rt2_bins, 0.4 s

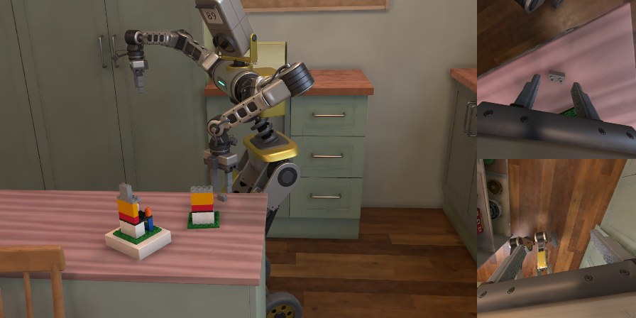R 388 -309 254, 0 0 -100, 0 -100 0, 110. L 231 364 49, 0 1 -100, -47 88 1, 53. Base. Camera 635 1824 725, -28 -89 -36, -95 31 -3

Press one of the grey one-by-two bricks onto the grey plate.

0 128 128 128 128 128 128 0 129 128 108 128 128 128 132 128 128 128
